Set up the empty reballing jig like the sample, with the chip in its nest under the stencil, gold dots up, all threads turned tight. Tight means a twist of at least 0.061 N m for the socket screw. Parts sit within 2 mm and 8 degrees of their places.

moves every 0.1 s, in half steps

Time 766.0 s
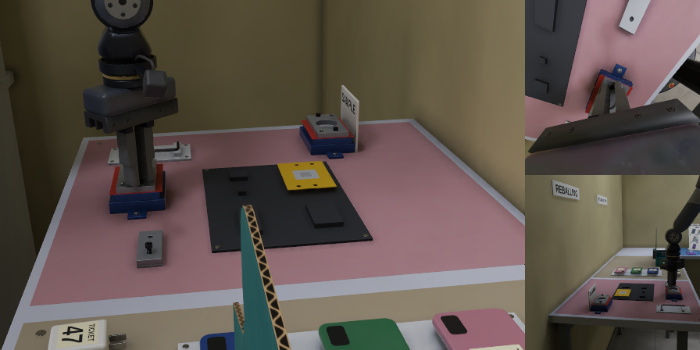C522 R457581450501600501439501420012e417449441

R499498498500484500500
R499498498500570500500
R499498498500610500500
R499498498500618500500
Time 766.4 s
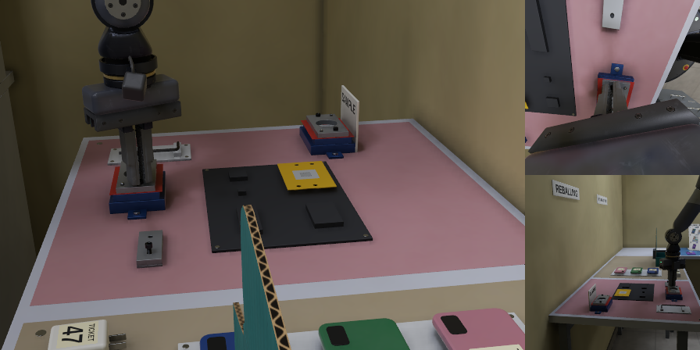C522 R457581450501600501414501449006e417449441

R499498498500618500500
R499498498500618500500
R498498497500620500500
R496498498500618500500
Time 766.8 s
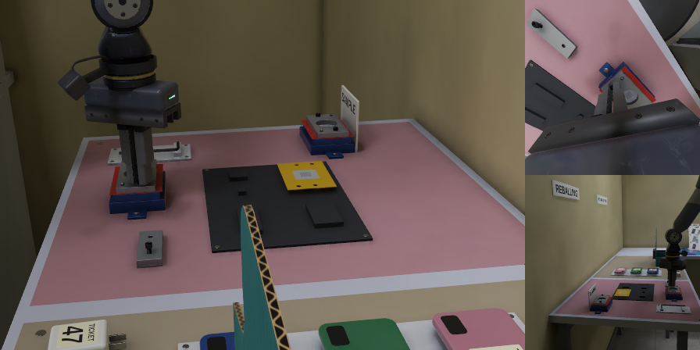C522 R458581450501600501411501546006e417449441

R496498498501616502500
R496498498501616502500
R496498498501620502500
R496498498501616502500
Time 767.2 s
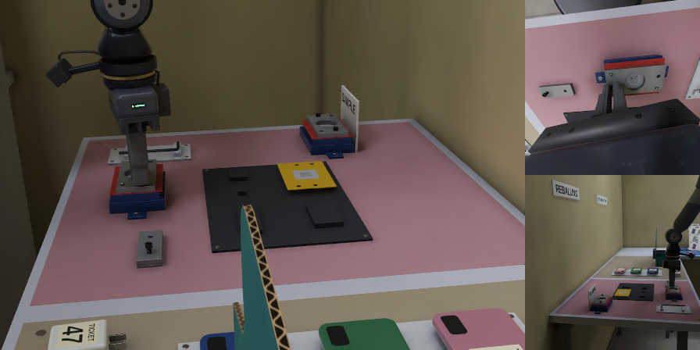C522 R458581450501600501480499598006e417449441

R496498498501618502500
R496498498501618502500
R497498500501618502500
R497498500501618502500
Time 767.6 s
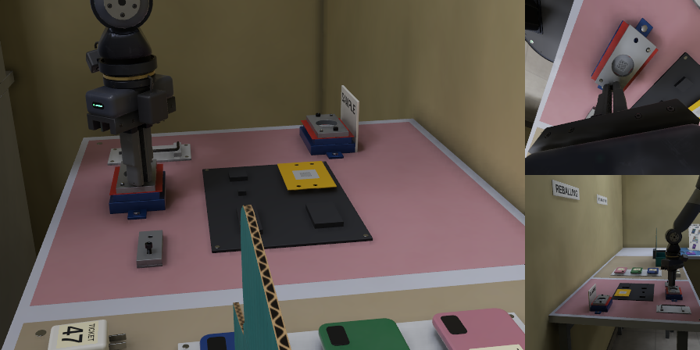C522 R458581450501600501564498576006e417449441

R497498500501618502500
R497498500501616502500
R497498500500618500500
R497498500500618500500
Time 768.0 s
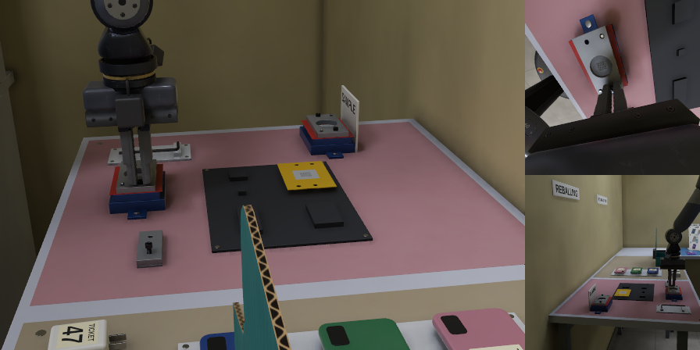C522 R457581450501600501600499498007e417449441

R496498498501618502500
R498498497501618502500
R496498498500618500500
R497498500500608500500
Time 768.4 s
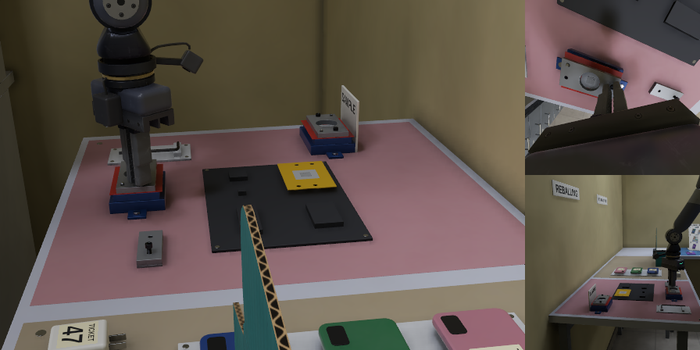C522 R457581450502600501562500421007e417449441

R498498501501570502500
R500498500501526502500
hold
R499498498500500500500
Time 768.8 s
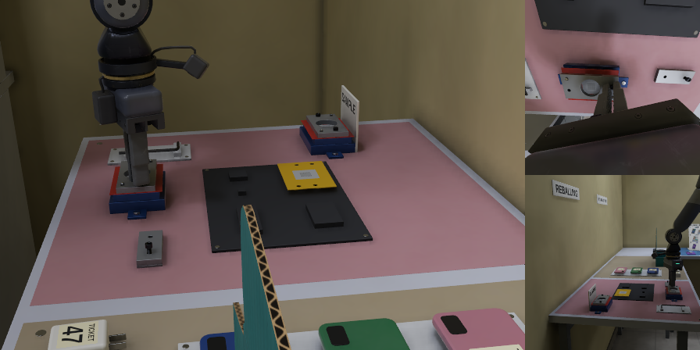C522 R457581450501600501544501410007e417449441

R499498498500492500510
R499498498499450498506
R500500500499404498500
R498500501500386500500
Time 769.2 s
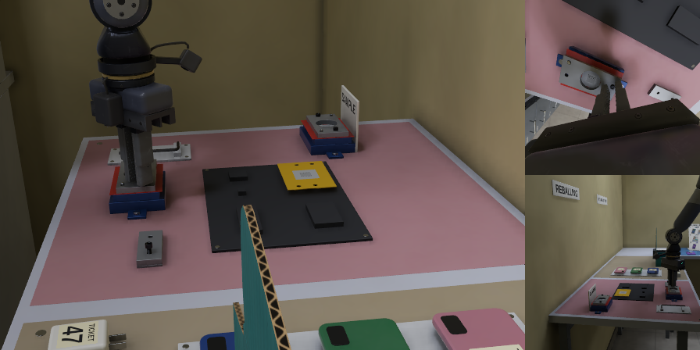C522 R457581450501600501581499441013e417449441

R500500500500382500500
R499498498500382500500
R499500498500382500500
R499500498500384500500
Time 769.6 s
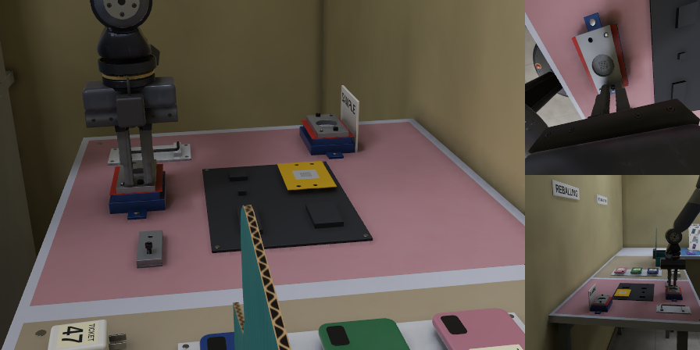C522 R457581450501600501597499526013e417449441

R500500500500382500500
R500498500500380500500
R500498500500382500500
R499498498499382498500
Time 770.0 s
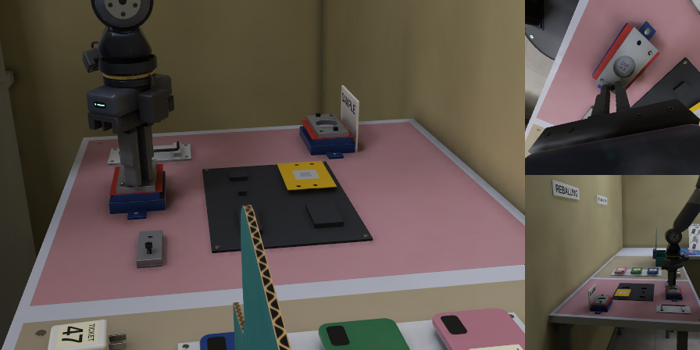C522 R457581450501600501540499592013e417449441

R499500498499382498500
R499500498500384500500
R500500500500382500500
R500500500500384500500
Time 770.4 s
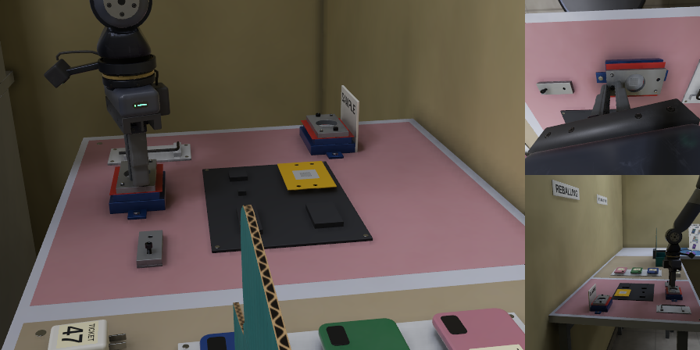C522 R457581450501600501453500588013e417449441

R499500498500400500487
R499498498500482500500
R500498500500572500500
R500498500500610500500
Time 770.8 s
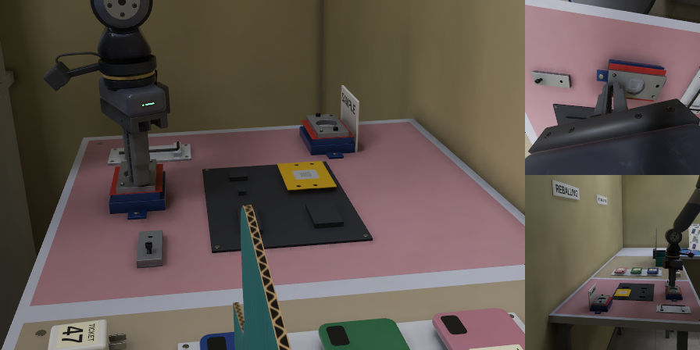C522 R457581450501600501459500591007e417449441

R499498498500618500500
R499498498500618500500
R500498500501618502500
R499498498502618499500
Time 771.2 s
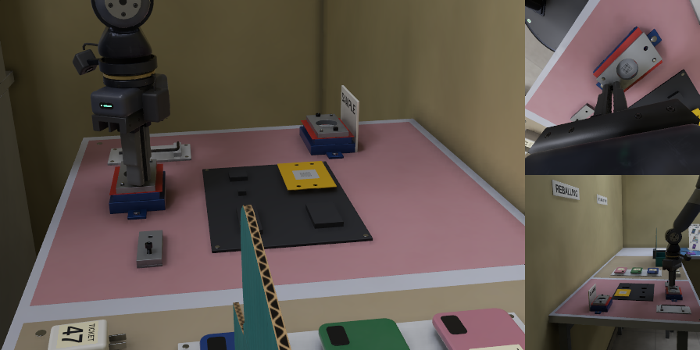C522 R457581450501600501536499593007e417449441

R499498498500618500500
R499500498500620500500
R499500498500616500500
R498500497500616500500
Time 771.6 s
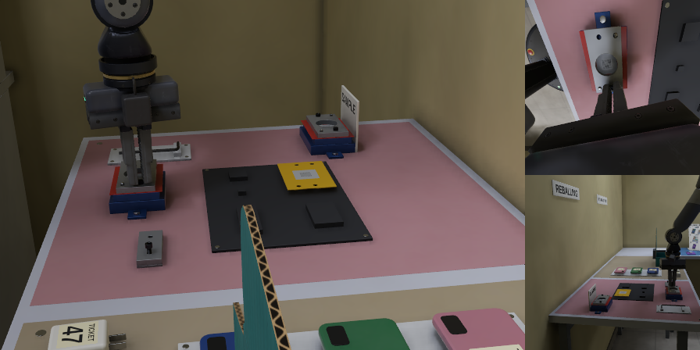C522 R457581450501600501598499521007e417449441

R498500497501620502500
R497500500501618502500
R497500500500618500500
R497500500500618500500
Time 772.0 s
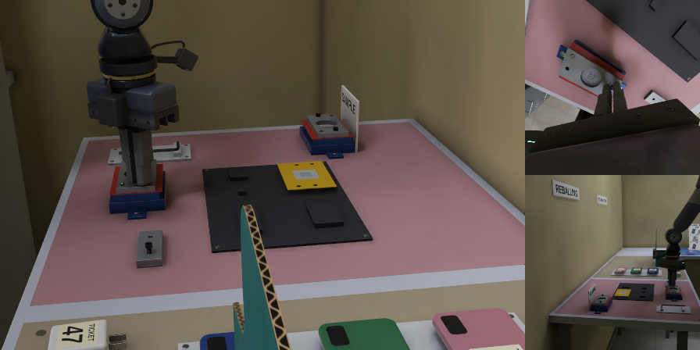C522 R457581450501600501577499437007e417449441

R497498500500610500500
R497498500500570500500
hold
R499500498501504502500
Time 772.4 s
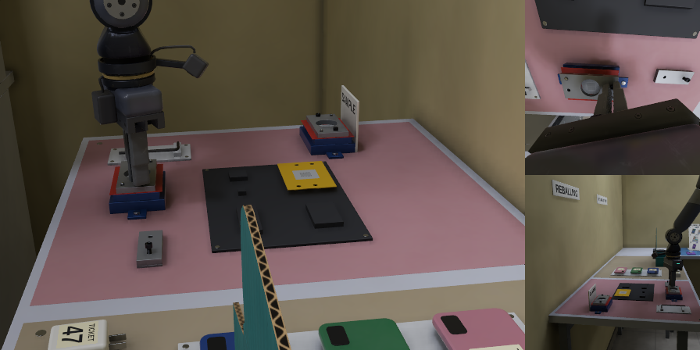C522 R457581450501600501545500411007e417449441

hold
R499498498500500500500
hold
R499498498500500500510
R499498498500500500508
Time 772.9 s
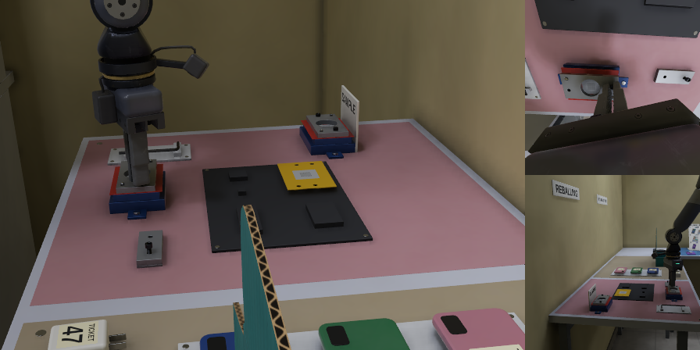C522 R457581450501600501545500410009e417449441

hold
R500500500
R500498500500498500507
R501492489500486500500
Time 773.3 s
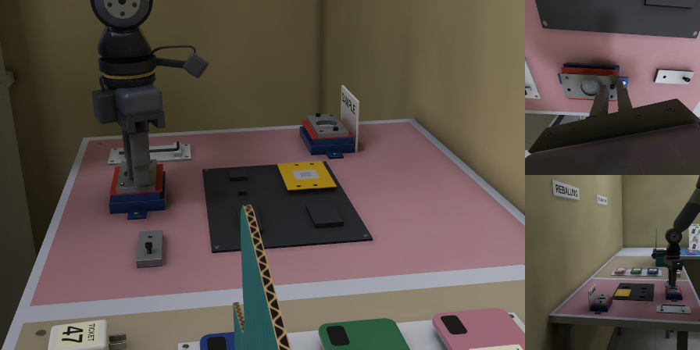C522 R457581450501600501546500411022e417449441

R504484476500470500500
R508488461500438500500
R509494450500410500500
R511498449500398500500
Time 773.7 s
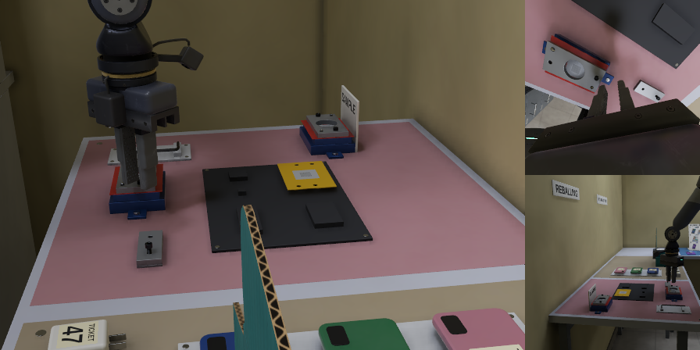C522 R459579442501600501579500439022e416448437

R509500453499394498500
R507500457499392498500
R508500458500394500500
R508500458500396500500
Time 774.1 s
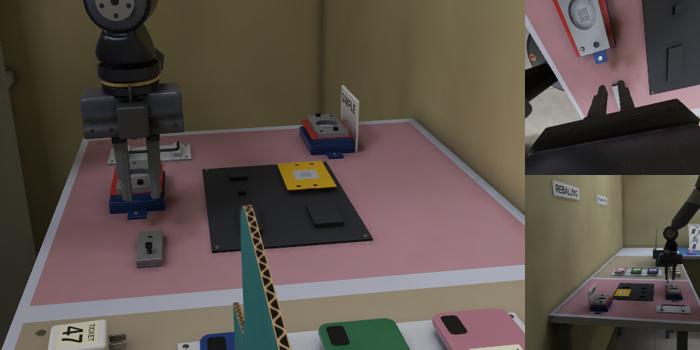C522 R461579431501600501597499525022e417448432

R507500457500394500500
R509498455499392498500
R510500454499394498500
R511504449500396500500
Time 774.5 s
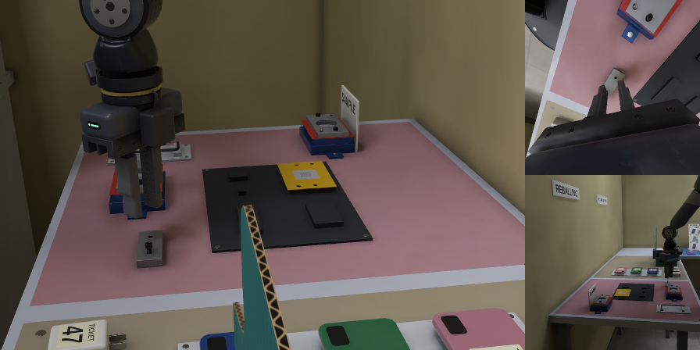C522 R464579421501600501550498587022e418449427

R510510447500404500500
R507516464500442500500
R501520484500480500500
R501514494
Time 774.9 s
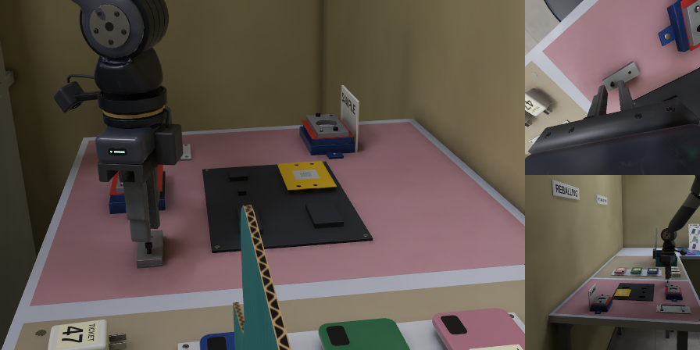C522 R465583414501600502516498599022e421451422

hold
hold
R498498501
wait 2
R500500500
R501500502
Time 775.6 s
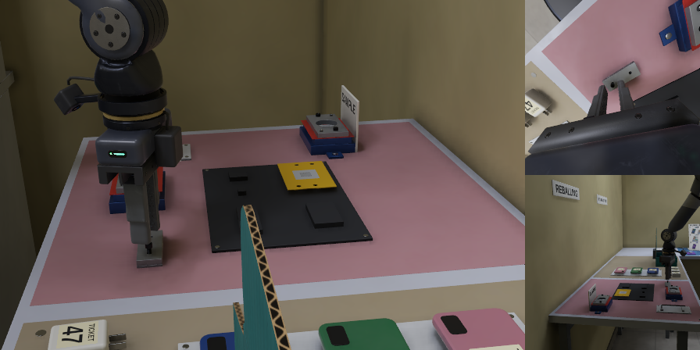C522 R465583414501600501516498599022e422452422

hold
R498500501
hold
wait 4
R502506499499500498495
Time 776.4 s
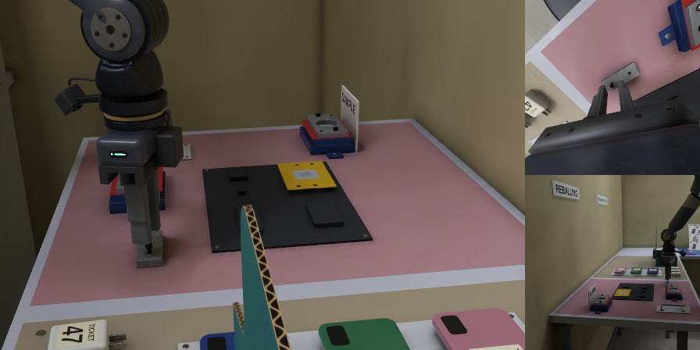C522 R465583415501600501516498599022e422452422

R502514499
R499516498
R499512498
hold
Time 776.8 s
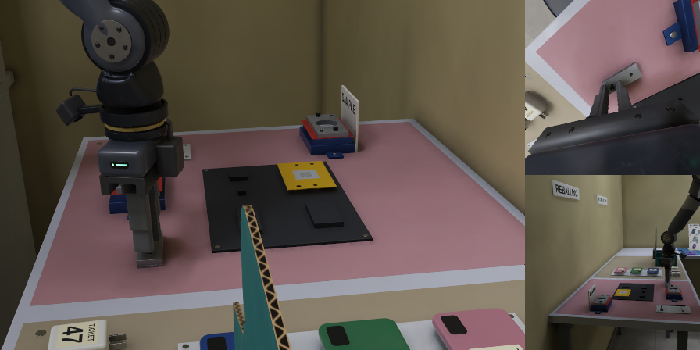C522 R465586414501600501516499599017e425453422

R500502500
R500500500500500500483
hold
hold
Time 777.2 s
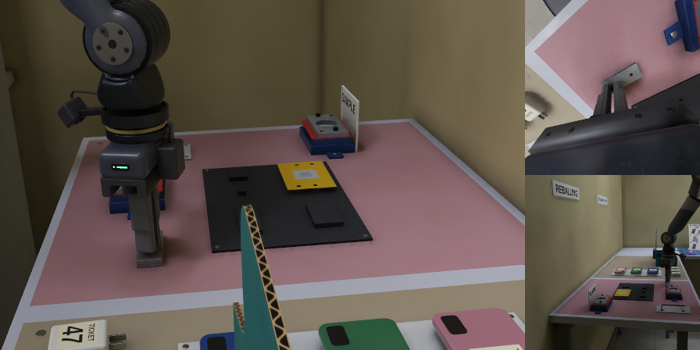C522 R465587414501600501516499599008e425454422

hold
hold
hold
R499484498500488500500
R499470498500472500500
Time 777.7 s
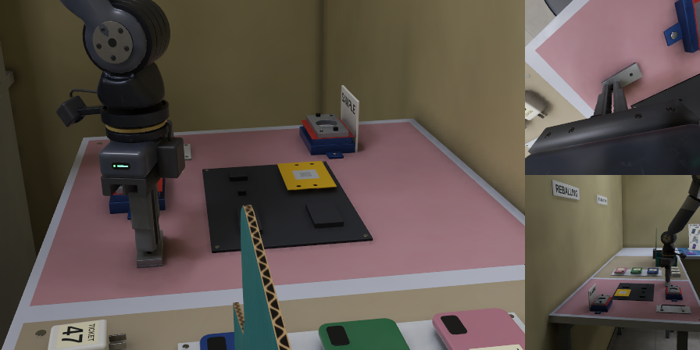C522 R465585414501600501513499599007e424453422

R498458501500460500500
R500454503500448500500
R497460515500430500500
R492470529500414500500
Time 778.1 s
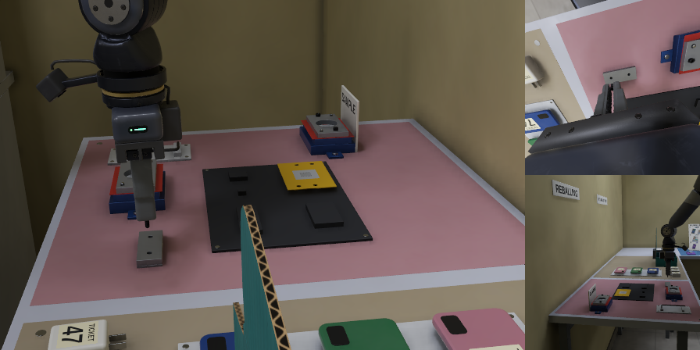C522 R465576416501600501472499596007e417448424

R488482547499402498500
R486494557499396498500
R485500559500396500500
R487500558500394500500
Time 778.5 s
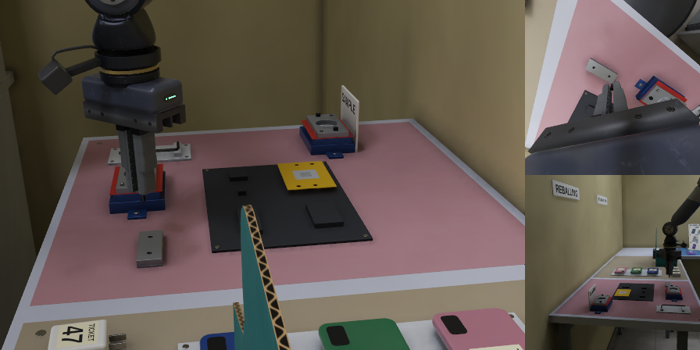C522 R462574427501600501413501549007e413446430

R486500557500394500500
R487500555500394500500
R487500555500394500500
R487500555500394500500
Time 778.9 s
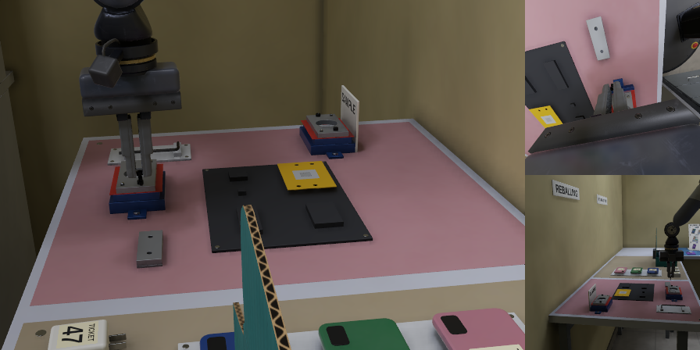C522 R459574440501600500404501471007e411446435

R486498557502394499500
R487498558502394499500
R485500562500392500500
R485500565500394500500
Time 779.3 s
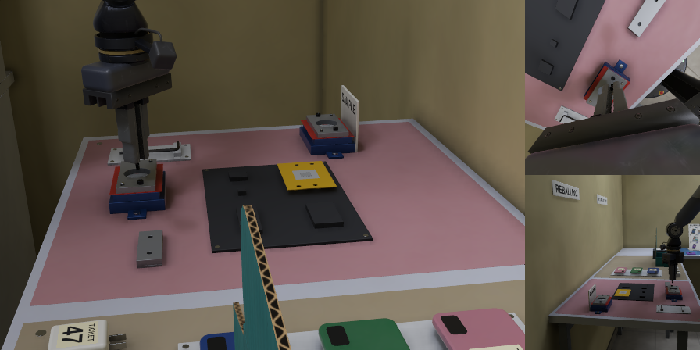C522 R456574453501600500456501410007e410445441

R485498569500402500500
R485498569500414500500
R488500553500438500500
R492500532502466499500
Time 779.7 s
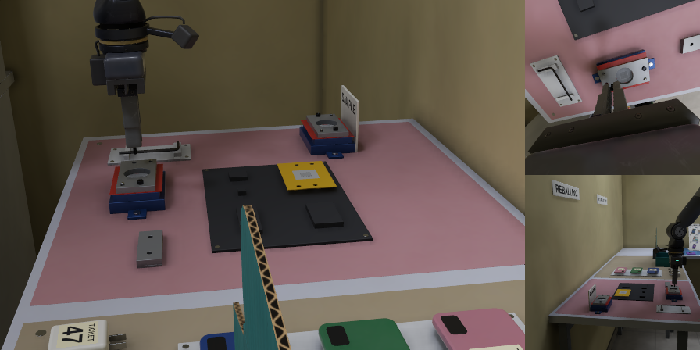C522 R453574468501600500518500402007e409446447

R495500514503486500500
hold
R500500500500500500500
hold
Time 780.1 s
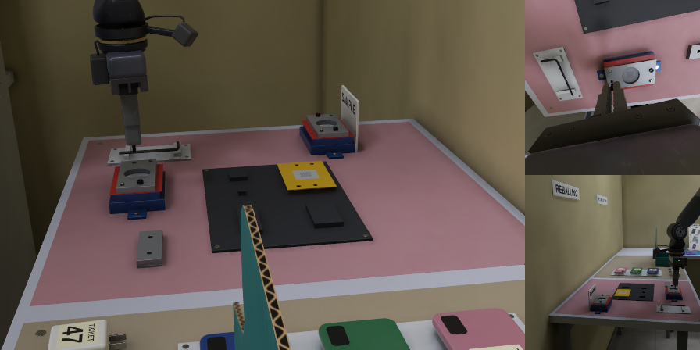C522 R453574470501600501524501403007e408446448

hold
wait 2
R500498497
hold
R500500497
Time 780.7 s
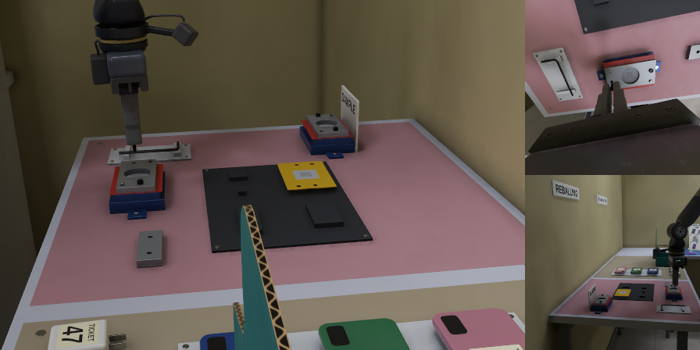C522 R453574470501600501524501403007e408446448

hold
hold
R499498498
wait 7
R496508501
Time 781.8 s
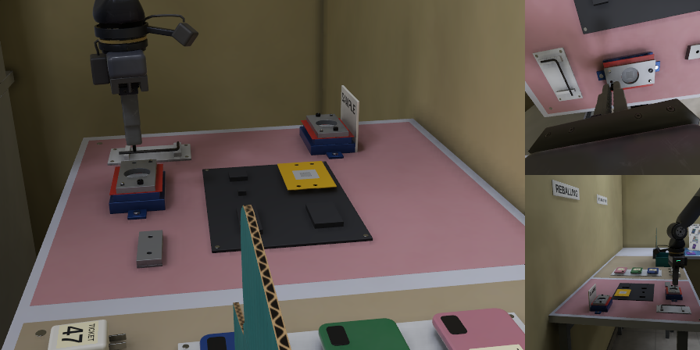C522 R453574469501600501524501403007e408446448

R494516502
R496520501
R497518500
R500514500
